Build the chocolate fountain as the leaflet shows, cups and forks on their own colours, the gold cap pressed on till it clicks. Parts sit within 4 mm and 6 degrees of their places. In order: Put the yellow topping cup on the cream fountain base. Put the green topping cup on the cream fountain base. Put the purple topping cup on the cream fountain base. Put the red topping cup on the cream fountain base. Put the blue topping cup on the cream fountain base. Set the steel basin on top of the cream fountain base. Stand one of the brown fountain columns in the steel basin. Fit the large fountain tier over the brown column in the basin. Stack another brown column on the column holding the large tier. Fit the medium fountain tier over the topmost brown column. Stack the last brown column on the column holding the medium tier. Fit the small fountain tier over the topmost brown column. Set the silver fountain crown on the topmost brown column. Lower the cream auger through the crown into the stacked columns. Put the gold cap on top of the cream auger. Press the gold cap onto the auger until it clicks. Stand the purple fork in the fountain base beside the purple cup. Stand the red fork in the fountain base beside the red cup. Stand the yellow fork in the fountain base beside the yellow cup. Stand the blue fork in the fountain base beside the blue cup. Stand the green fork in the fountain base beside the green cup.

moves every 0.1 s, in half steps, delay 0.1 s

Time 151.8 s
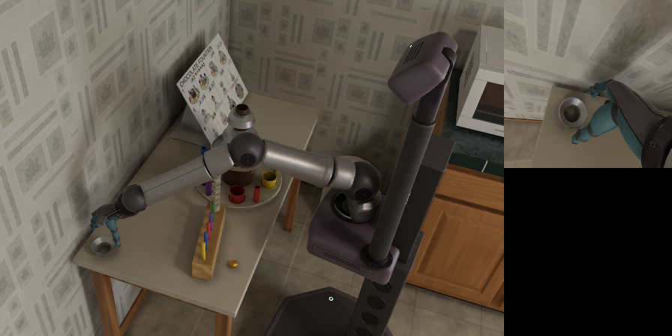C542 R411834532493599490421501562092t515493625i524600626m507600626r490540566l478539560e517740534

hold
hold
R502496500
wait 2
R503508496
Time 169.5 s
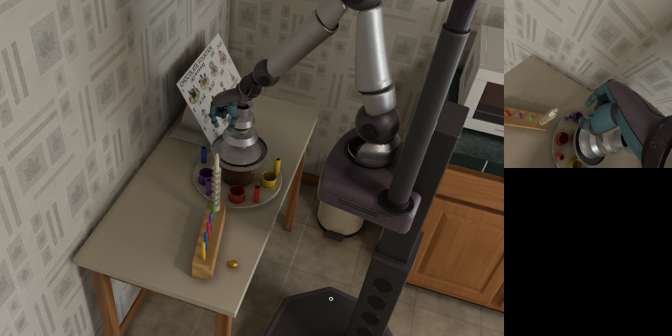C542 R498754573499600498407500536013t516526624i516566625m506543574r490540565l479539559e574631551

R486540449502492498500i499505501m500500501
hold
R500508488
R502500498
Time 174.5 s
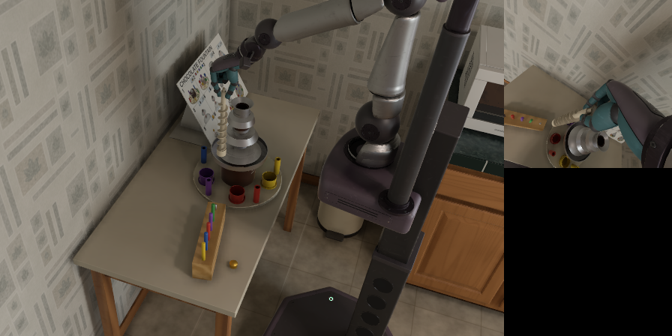C542 R499719573499600500406499534003t515533625i516556626m506545563r490543556l478542550e598625538

R537442618500520498500
R539448620500520500500
R539450620500522500500
R539454620500522500500
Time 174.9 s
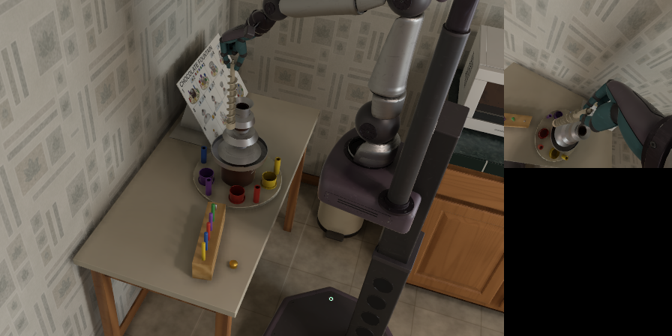C542 R504708593500600500411500545003t515533625i516556626m506545563r490543556l478542550e599625538

R538456622500524500500
R538478614502522500500
R532514599502516500500
R525544571500510500500
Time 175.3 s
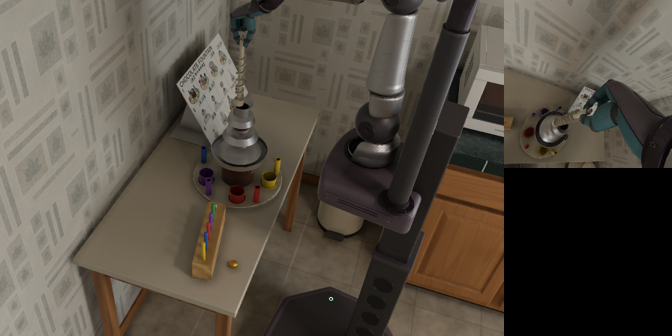C542 R511701616500600500418500558003t515533625i516556626m506545563r490543556l478542550e594626543

R514560539
R507550517
R504532503
R504510499502500500500
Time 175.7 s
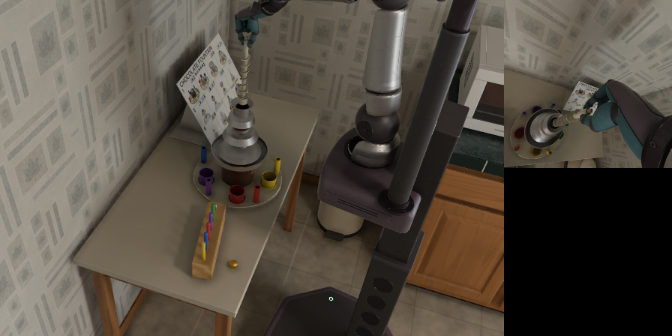C542 R513710623500600500420500560003t515533625i516556626m506545563r490543556l478542550e591626547

hold
hold
hold
hold
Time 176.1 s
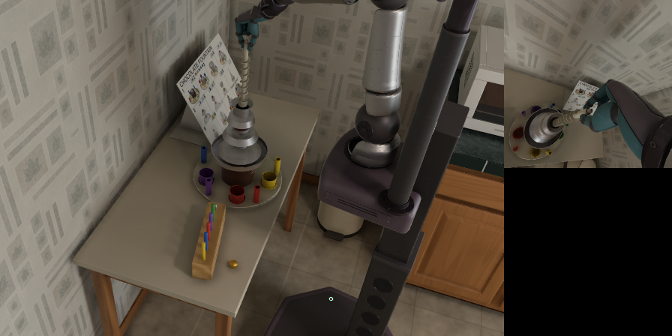C542 R513711623500600500420500560003t515533625i516556626m506545563r490543556l478542550e591626547

R502504498
R503510496502500502500
R503514496
R502514498
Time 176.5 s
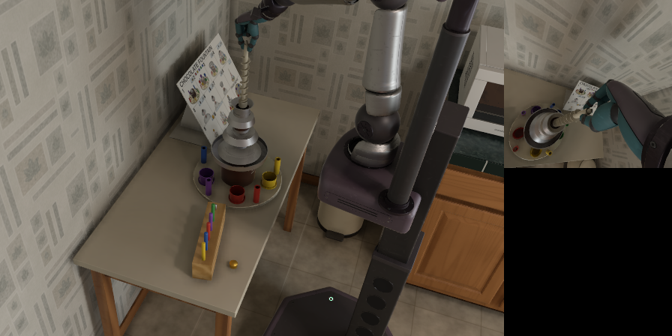C542 R513713623499600501420499560003t515533625i516556626m506545563r490543556l478542550e591626547

R502514498
R502514500
hold
R504504499
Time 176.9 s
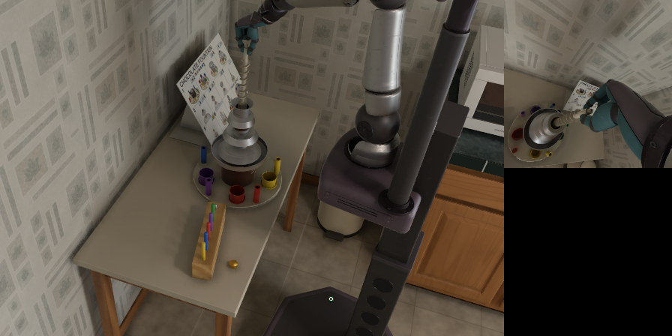C542 R513715623499600501420499560003t515533625i516556626m506545563r490543556l478542550e590627548

R504500499
hold
hold
R502518500
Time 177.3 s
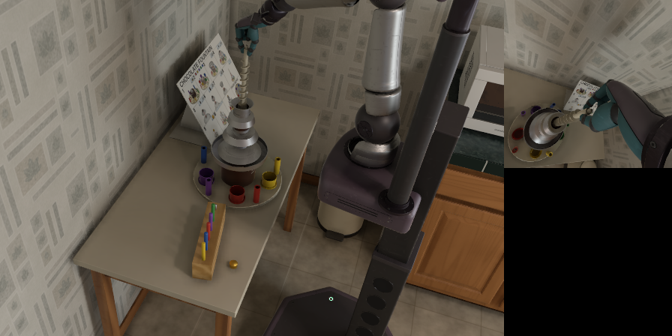C542 R513716623499600501420499560003t515533625i516556626m506545563r490543556l478542550e590627548

R502542500
R502566498
R502578498
R502584498
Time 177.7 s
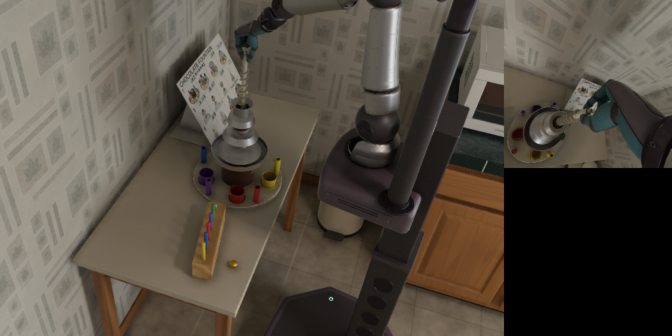C542 R513723623499600501420499560003t515533625i516556626m506545563r490543556l478542550e588627550

R504586501
R502586500
R504588499
R502586498
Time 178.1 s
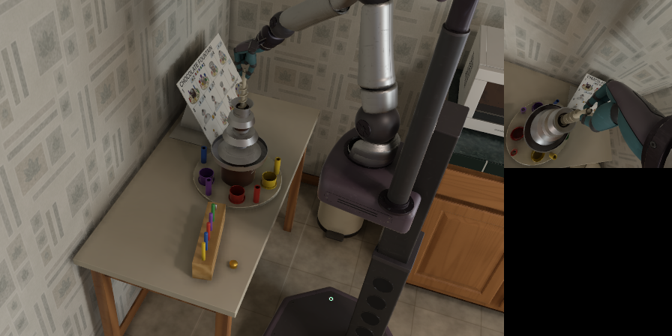C542 R513738623499600501420499560003t515533625i516556626m506545563r490543556l478542550e584630558

R504584499
R502574498
R502562498
R502546498
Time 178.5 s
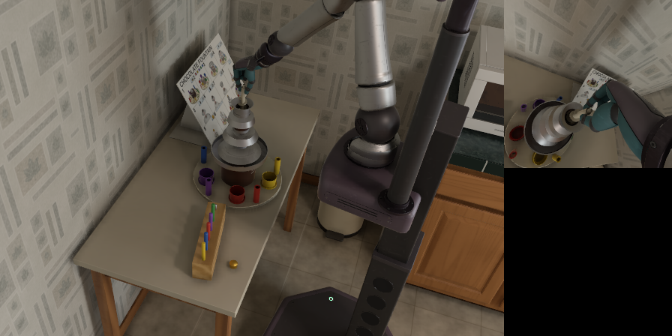C542 R513753623499600501420499560003t515533625i516556626m506545563r490543556l478542550e582634570

R502534498
R502528498
R502526498
R502526500
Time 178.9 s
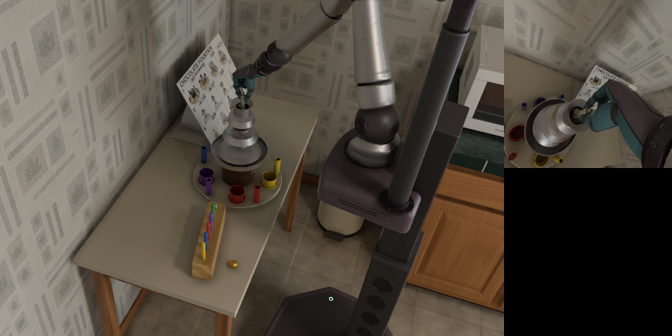C542 R513759623499600501420499560003t515533625i516556626m506545563r490543556l478542550e582637577

R502524500
R502516500
hold
hold
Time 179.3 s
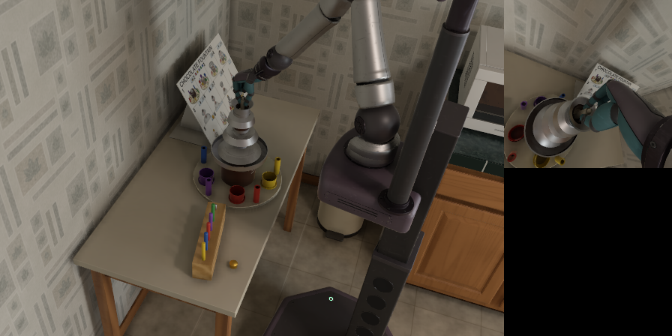C542 R513763623499600501420499560003t515533625i516556626m506545563r490543556l478542550e582640581

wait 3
Rt501507498i501494498
Rt499500500i500499500
Rt500498500i500502500
Rt500496500i499504500
Rt501493499i499510499m500500502r500499502l500499501
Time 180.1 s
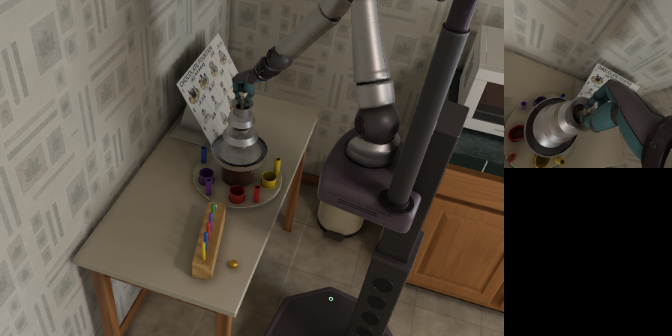C542 R513763623499600501420499560005t514531625i516557626m506545563r490543556l478542550e582640582

R502500498i499510499m500499505r500496504l501498505
Rt500498500i499506500m500499504r500499505l500498504
Rt500501500m500499507r500499503l501498506
Ri500499500r500501505
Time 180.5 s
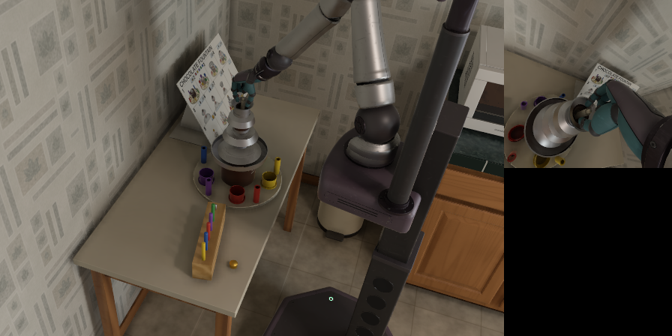C542 R513763623499600501420499560015t515525624i515567625m506544567r490540559l478540554e582640582

Rm500500505l501499504
Rt500501500l500500502
Rm500500502r500500502l500500502
Rl500500501
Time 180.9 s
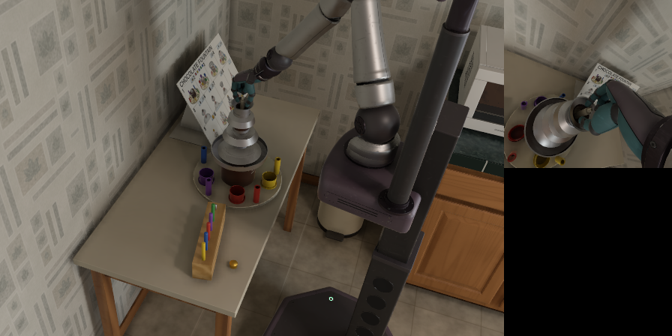C542 R513763623499600501420499560013t515527624i515566625m507543573r490541564l479539559e582640582

Rr500499501
Rr500499501
hold
hold
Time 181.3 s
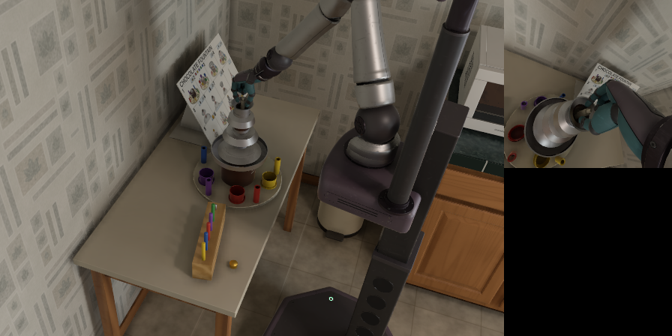C542 R513763623499600501420499560012t515527624i515566625m507543574r490541566l479539560e582640582

hold
R502478498
R502454498
R502424488
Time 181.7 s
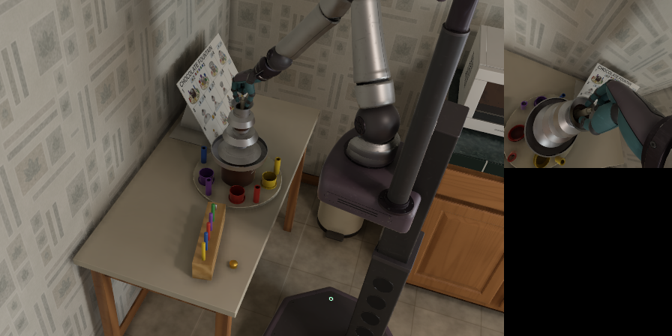C542 R513762623499600501420499560012t515527624i515566625m507543574r490540566l479539560e582638579

R500416474t500493500i500507500
R499456443500506500500t500490500i500510500
R500516417498510500500
R501564399498512500500
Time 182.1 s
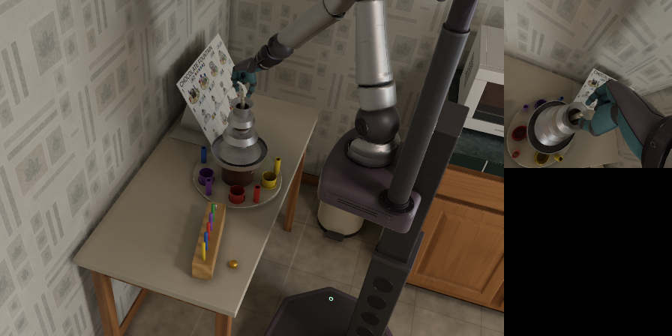C542 R513751617499600501421498561023t515520624i515574625m507543574r490540566l479539560e581633565

R501584397500510500500
R501590397500510500500
R501590397500510500500
R501590397500510500500
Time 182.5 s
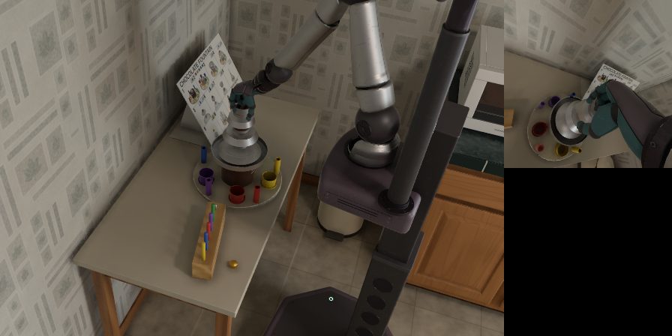C542 R513765600499600501425499567027t515517624i515576625m507543574r490540566l479539560e572637568

R503590399500510500500
R503590399500510500500
R503590399500510500500
R501590397500510500500
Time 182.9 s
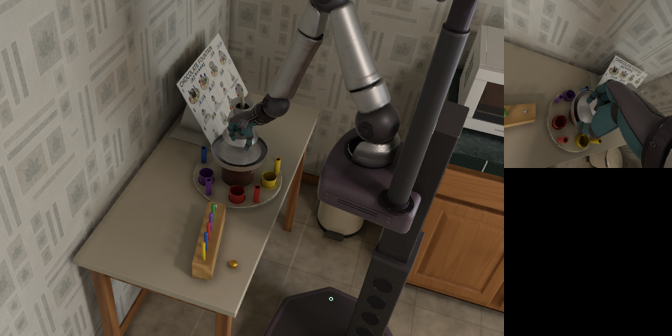C542 R513781582499600501430499571027t515517624i515576625m507543574r490540566l479539560e555647573

R501590397498510500500
R501590397498510500500
R501590399500510500500
R501590399500508500500e401614463
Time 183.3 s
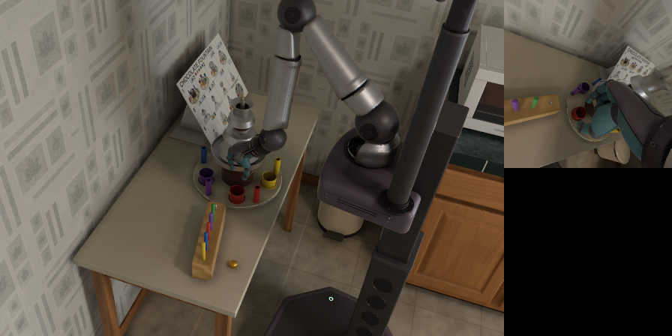C542 R513795567499600500434499575027t515517624i515576625m507543574r490540566l479539560e541659572

R501590399500508500500e410618454
R501590399500510500500e420618444
R501590399500510500500e430616433
R501588399500510500500e443616432
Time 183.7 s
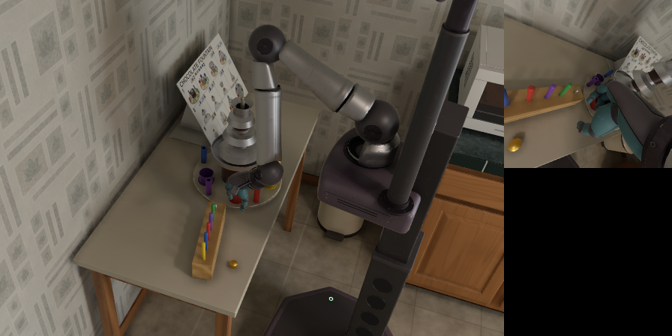C542 R512811549500600501438499578027t515517624i515576625m507543574r490540566l479539560e525680564

R503588399500510500500e453612429
R502586403498510500500e464604425
R503580409498510500500e474596425
R502566425e484578437
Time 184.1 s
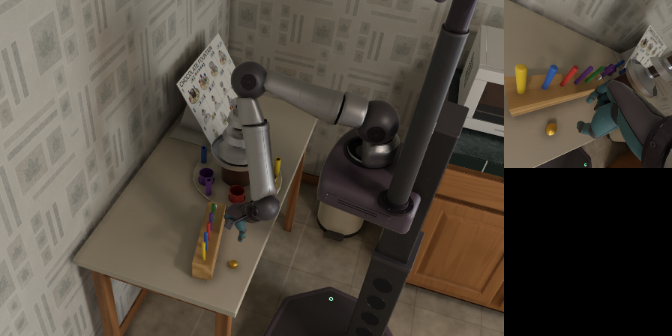C542 R512826531500600501443499582027t515517624i515576625m507543574r490540566l479539560e516699551

R501550443500506500500e491562456
R502530466
hold
hold
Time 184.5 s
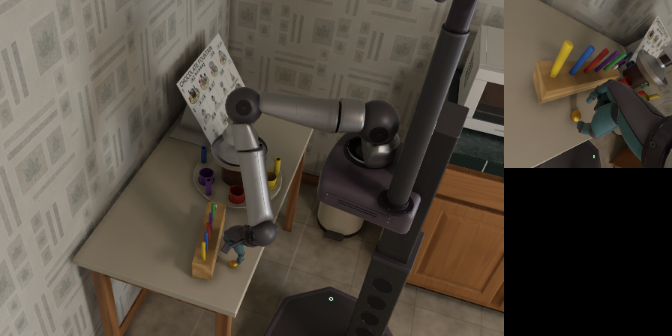C542 R512837520500600500446500584027t515517624i515576625m507543574r490540566l479539560e514712542

hold
hold
R502516502
R502532502
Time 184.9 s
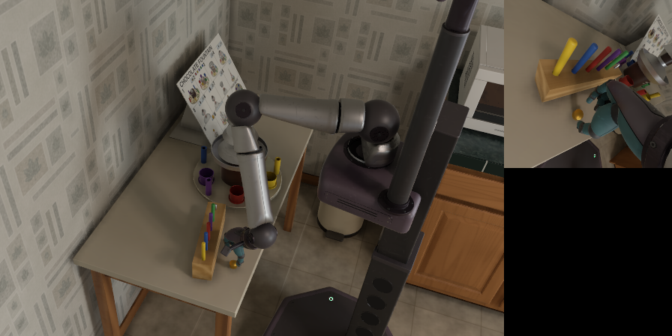C542 R512837520500600500446500584027t515517624i515576625m507543574r490540566l479539560e514712542

R504544501
R504544501500498502500
R502532500
R502518500
